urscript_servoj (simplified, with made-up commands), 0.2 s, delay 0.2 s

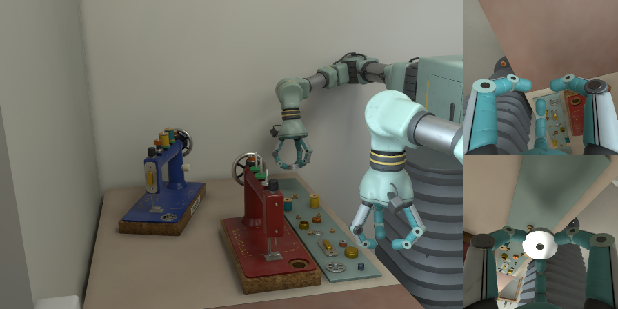R joints 93 85 -103 114 -104 88 -1, 355 -404 93, -2 28 -96, -100 -3 2, 46, tips 0 -32 137, 26 15 132, -26 14 132. L joints 91 67 -84 132 -124 116 44, 359 301 168, 0 0 -100, 95 30 0, 33, tips 0 24 133, 21 -12 132, -21 -12 132. Torso joints 349. Base. Camera 711 1112 600, -10 -95 -29, -99 11 -3
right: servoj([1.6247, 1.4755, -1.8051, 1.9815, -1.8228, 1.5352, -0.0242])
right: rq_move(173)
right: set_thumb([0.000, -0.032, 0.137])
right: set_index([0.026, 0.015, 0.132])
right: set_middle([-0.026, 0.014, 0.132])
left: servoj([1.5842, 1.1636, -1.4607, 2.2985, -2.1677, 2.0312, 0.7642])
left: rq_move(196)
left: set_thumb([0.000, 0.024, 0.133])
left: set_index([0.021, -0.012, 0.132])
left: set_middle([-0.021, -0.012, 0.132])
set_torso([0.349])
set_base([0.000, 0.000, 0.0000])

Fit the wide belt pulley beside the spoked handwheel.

right: servoj([1.5215, 1.3452, -1.7173, 1.6449, -1.1227, 1.5073, -0.4060])
right: rq_move(199)
right: set_thumb([0.000, -0.018, 0.131])
right: set_index([0.009, 0.006, 0.123])
right: set_middle([-0.009, 0.006, 0.123])
left: servoj([1.5839, 1.1632, -1.4610, 2.2971, -2.1679, 2.0309, 0.7634])
left: rq_move(195)
left: set_index([0.021, -0.013, 0.133])
left: set_middle([-0.022, -0.013, 0.133])
